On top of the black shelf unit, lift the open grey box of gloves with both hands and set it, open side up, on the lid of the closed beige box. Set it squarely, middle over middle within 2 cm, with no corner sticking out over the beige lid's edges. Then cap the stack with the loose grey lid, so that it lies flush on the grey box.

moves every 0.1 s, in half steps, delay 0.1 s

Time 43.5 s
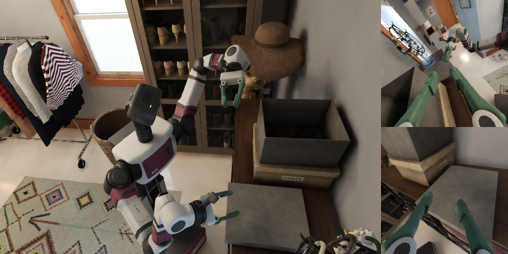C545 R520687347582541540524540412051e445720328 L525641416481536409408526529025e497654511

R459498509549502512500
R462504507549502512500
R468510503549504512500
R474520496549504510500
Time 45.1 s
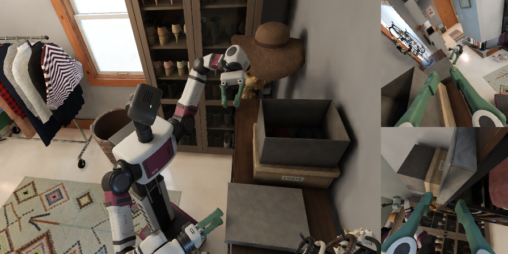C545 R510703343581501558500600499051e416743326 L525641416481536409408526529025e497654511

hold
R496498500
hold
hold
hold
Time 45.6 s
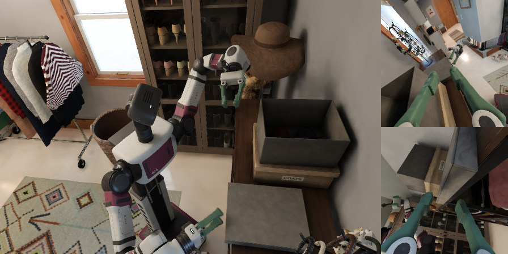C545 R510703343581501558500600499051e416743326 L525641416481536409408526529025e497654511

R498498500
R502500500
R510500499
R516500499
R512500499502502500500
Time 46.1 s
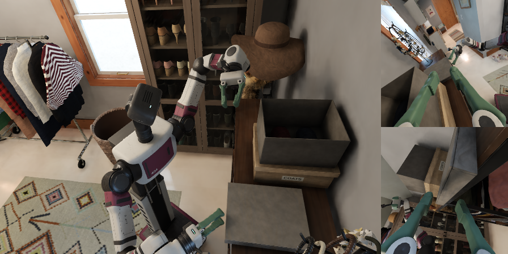C545 R512703343581501558500600499051e418743326 L525641416481536409408526529025e497654511

R506500502
hold
R494498500
hold
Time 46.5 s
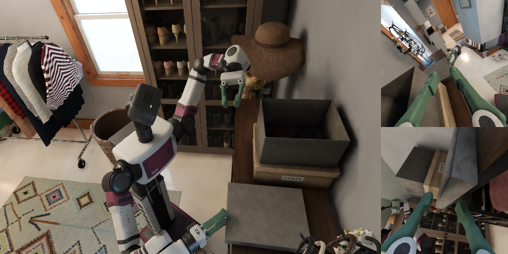C545 R514703343582501558500600500051e421744328 L525641416481536409408526529025e497654511

R496500500500500500471
hold
R496500502
hold
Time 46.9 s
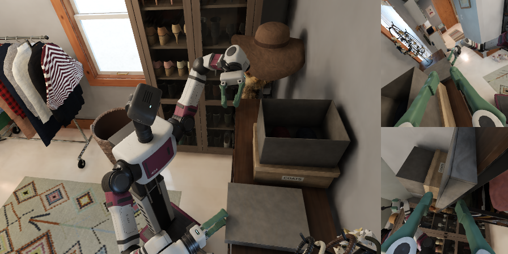C545 R514703342581501558499600500051e421744327 L525641416481536409408526529025e497654511

hold
hold
hold
hold
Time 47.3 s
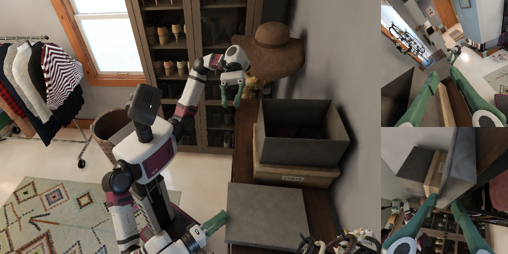C545 R514703342581501558499600500031e421744327 L525641416481536409408526529025e497654511

hold
hold
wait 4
R496490500
R496478498500500498500
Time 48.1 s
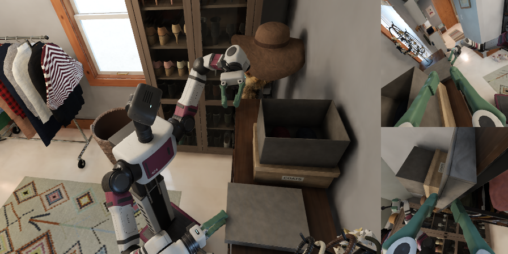C545 R514703342581501558499600500031e421744327 L525641416481536409408526529025e497654511

R496456498500498498500
R496432498500498498500
R496416500
R496408502
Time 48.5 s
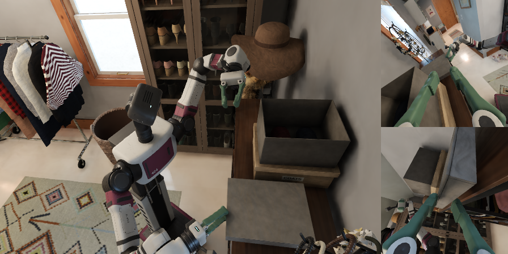C545 R514691341580501559499600499031e423736324 L525641416481536409408526529025e497654511

R496406502
R494406502500500496500
R494406502
R496404502
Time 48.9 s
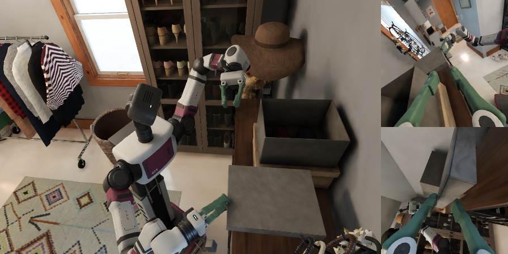C545 R514671341580501560499600499031e428721320 L525641416481536409408526529025e497654511

R496406502
R494406502
R494406504
R497410508
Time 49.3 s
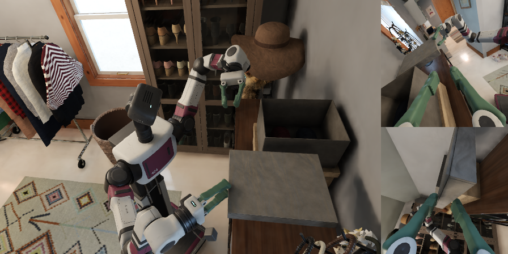C545 R515650341580501560499600499031e434704319 L525641416481536409408526529025e497654511

R501422518
R509436533
R522460554
R534482572
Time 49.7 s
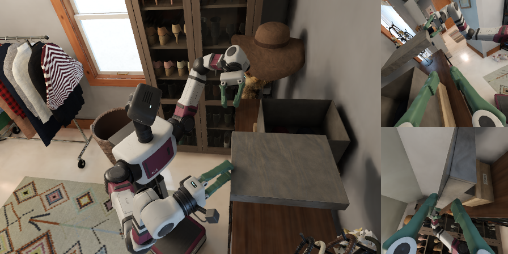C545 R517633346580501559499600499031e441689324 L525641416482536409408526529025e497654511

R539496583
R539504585
R539504587
R537504587500498500500
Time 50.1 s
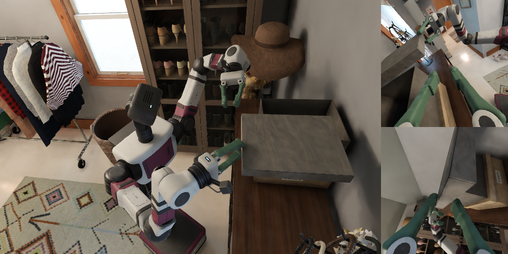C545 R527633363581501559500600499031e454690333 L525641416482536409408526529025e497654511

R537506585
R537506585
R537508585
R537510585
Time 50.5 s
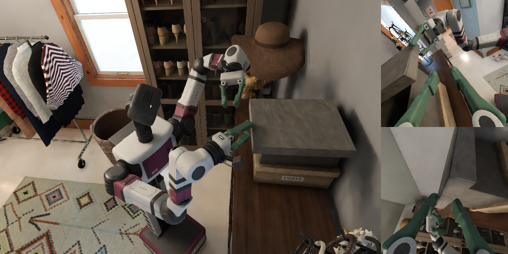C545 R537634381580501560499600499031e466691348 L525641416482536409408526529025e497654511

R532512580
R528514568
R516510547
R504506526
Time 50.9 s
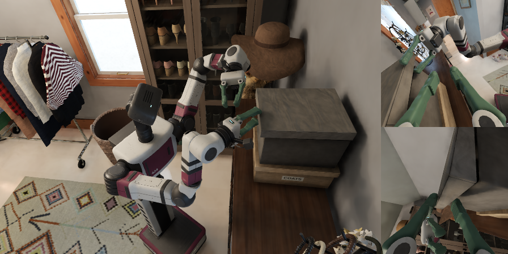C545 R545636397580501560499600499031e474693363 L526641417481536409408526529025e497654511

R495504508
hold
R492502501
hold
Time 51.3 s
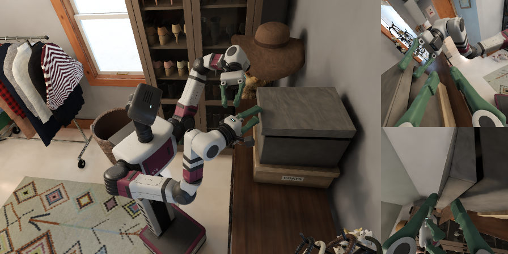C545 R546636399580501560499600499031e475693366 L525641416481536409408526529025e497654511

hold
hold
R495502508
R493504509
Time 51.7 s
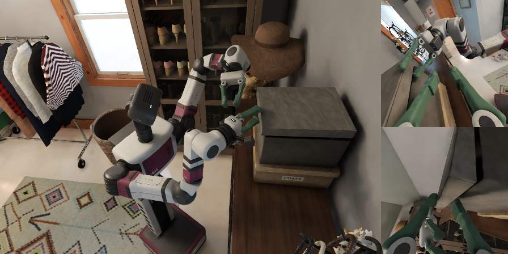C545 R546636399580501560499600499031e475693365 L525641416481536409408526529025e497654511

L491502507
R494502504
hold
hold
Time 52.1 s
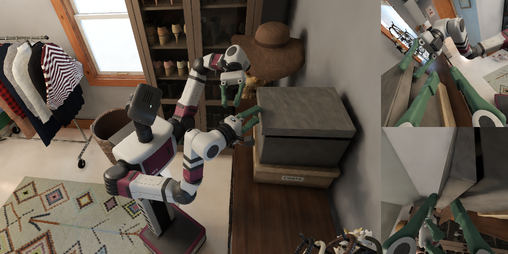C545 R546636399580501560499600499031e475693366 L525641416481536409408526529025e497654510

R494506504500500498500
R494510504
R498512504500502498500
R500514502
R502512504
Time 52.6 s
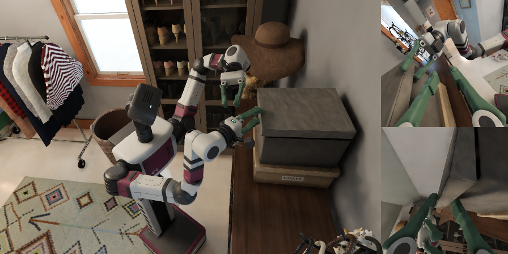C545 R547638399581500559500600500031e475695366 L525641416481536409408526529025e497654510

R502510504
R498510504
R494514504
R492518505
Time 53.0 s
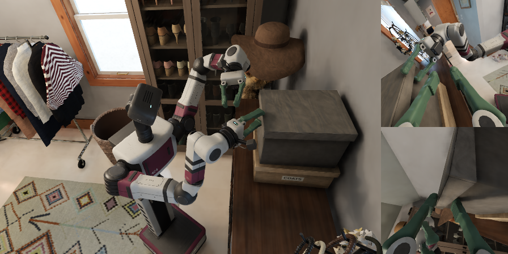C545 R548640399581500559500600500031e476697367 L525641416481536409408526529025e497654510

R494522504
R494524506
R494526506
R494524504
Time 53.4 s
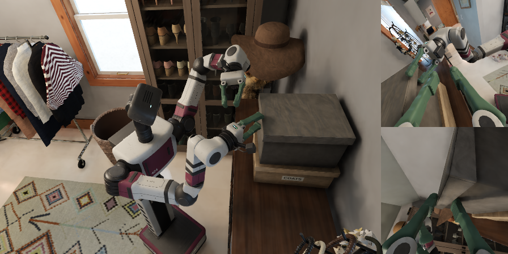C545 R548644398581500559500600500031e476701368 L525641416481536409408526529025e497654510

R494520504
R494512506
hold
hold
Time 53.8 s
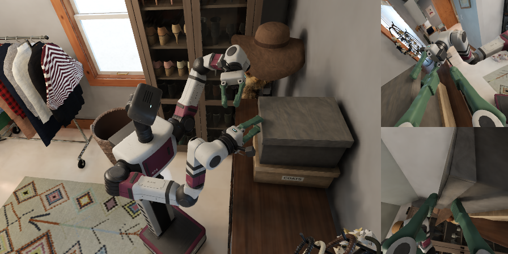C545 R548647398581499559501600500031e476705369 L525641416481536409408526529025e497654510

hold
R494506504500500502519
hold
hold
hold
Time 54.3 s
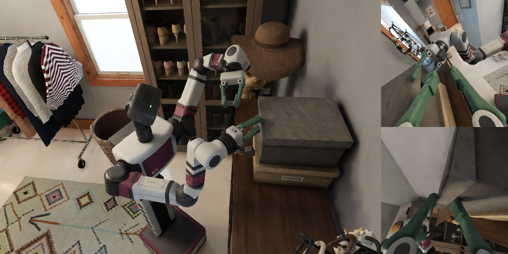C545 R548648398581500559500600500034e476705369 L525641416481536409408526529025e497654510

hold
hold
R496504506498498500500
hold
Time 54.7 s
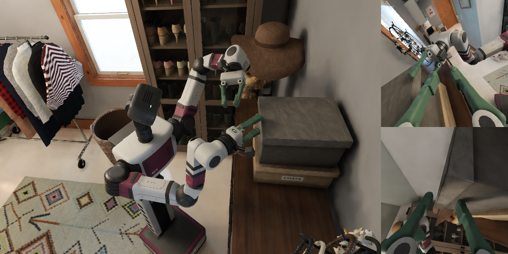C545 R548648398581500559500600500050e476705369 L525641416481536409408526529025e497654510

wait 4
R494502504
R490502503
R484502499
R469502490
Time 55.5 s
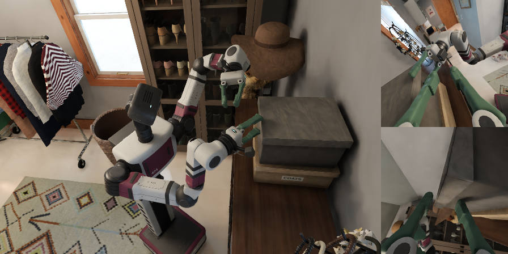C545 R547648398581500559500600499050e476705368 L525641416481536409408526529025e497654510

R453502484
R444502478
R440502477
R442502479
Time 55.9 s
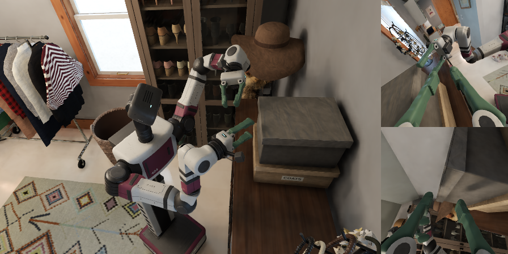C545 R538648393581500559501600500050e474707363 L525641416481536409408526529025e497654510

R450500482
R467502491
R482502497
R490502503500500500500
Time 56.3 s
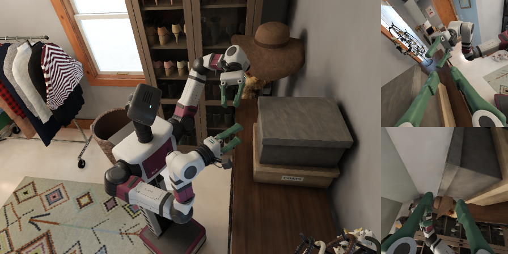C545 R529648389581500559500600499050e471708355 L525641416481536409408526529025e497654510

hold
hold
hold
hold
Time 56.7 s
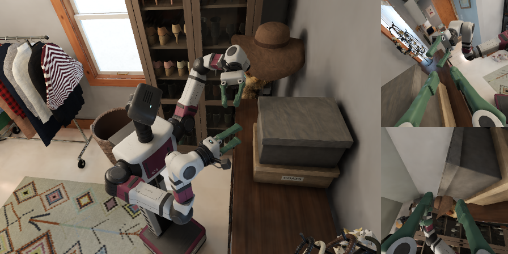C545 R529648389581500559500600500050e471709355 L525641416481536409408526529025e497654510

hold
hold
hold
hold
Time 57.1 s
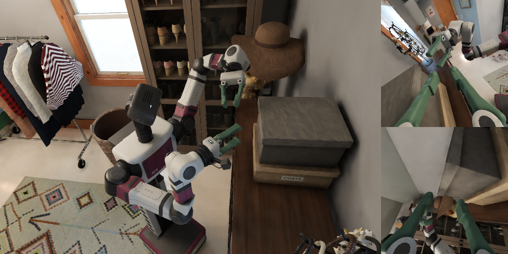C545 R529648389581500559500600500050e471709355 L525641416481536409408526529025e497654510

hold
hold
hold
hold
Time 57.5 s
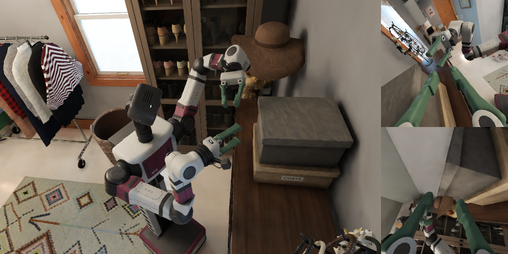C545 R529648389581500559500600500050e471709355 L525641416481536409408526529025e497654510

done
